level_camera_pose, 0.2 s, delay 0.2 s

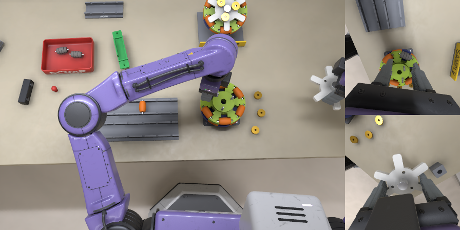R 456 796 321, 0 100 0, 46 0 89, 82. L 107 831 327, 0 100 -1, 29 1 96, 47. Base. Camera 963, 0 96 29, 100 0 0
R614699330500600500546500589082 L527708332500600499529501596047 B500500500

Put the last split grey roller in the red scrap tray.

R614699330500600500546500589075 L527717334500600500546500589047
